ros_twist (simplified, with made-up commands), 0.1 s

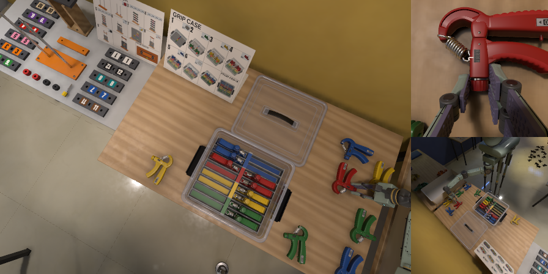R 870 -104 28, -1 43 -90, 100 5 1, 22. Base. Camera 534 500 1090, 22 12 -97, 46 -89 0

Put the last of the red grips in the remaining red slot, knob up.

twist: {linear: {x: 0.000, y: -0.002, z: 0.118}, angular: {x: 0.00, y: 0.00, z: 0.00}}
gripper: {position: 0.013}
cmd_vel: {linear: {x: 0.000, y: 0.000}, angular: {z: 0.00}}
